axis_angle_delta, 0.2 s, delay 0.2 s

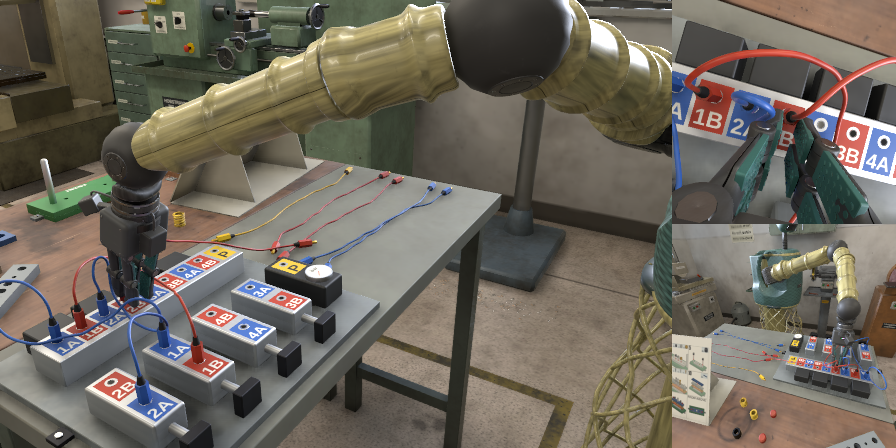R 798 -620 93, 7 -27 -96, -95 -31 1, 14. Camera 1036 171 548, -57 -71 -42, -77 63 -1

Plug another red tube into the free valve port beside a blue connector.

position: -0.1 -0.1 -2.3; rotation: 0.89 0.45 0.03 1.2; gripper: 0.0
